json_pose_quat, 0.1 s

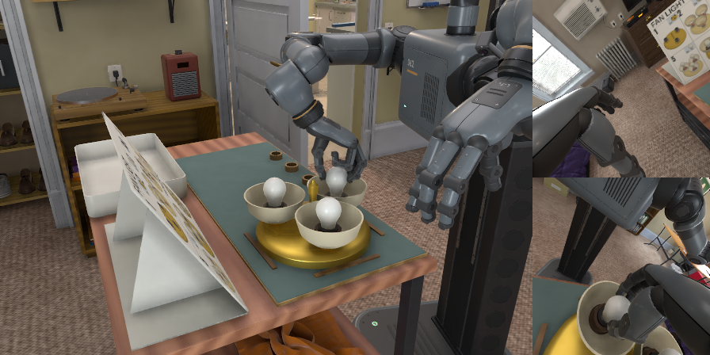R 378 158 125, 1 0 -100, -98 20 -1, 39, tips 17 19 123, 26 75 124, 6 75 124, -13 40 62. L 351 571 277, 0 0 -100, -94 -35 1, 96, tips 17 13 122, 29 -106 123, 6 -107 125, -18 -107 121. Camera 630 1012 518, -11 -90 -41, -99 13 -3
{"right": {"position": [0.378, 0.158, 0.125], "rotation": [0.003, -0.631, 0.776, -0.002], "gripper": 0.039, "thumb": [0.017, 0.019, 0.123], "index": [0.026, 0.075, 0.124], "middle": [0.006, 0.075, 0.124], "ring": [-0.013, 0.040, 0.062]}, "left": {"position": [0.351, 0.571, 0.277], "rotation": [0.003, 0.822, -0.569, -0.001], "gripper": 0.096, "thumb": [0.017, 0.013, 0.122], "index": [0.029, -0.106, 0.123], "middle": [0.006, -0.107, 0.125], "ring": [-0.018, -0.107, 0.121]}}

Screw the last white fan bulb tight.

{"right": {"position": [0.378, 0.158, 0.124], "rotation": [0.005, -0.432, 0.902, 0.001], "gripper": 0.024, "thumb": [0.018, 0.037, 0.120], "index": [0.025, 0.065, 0.123], "middle": [0.006, 0.065, 0.122], "ring": [-0.013, 0.040, 0.059]}, "left": {"position": [0.351, 0.572, 0.277]}}
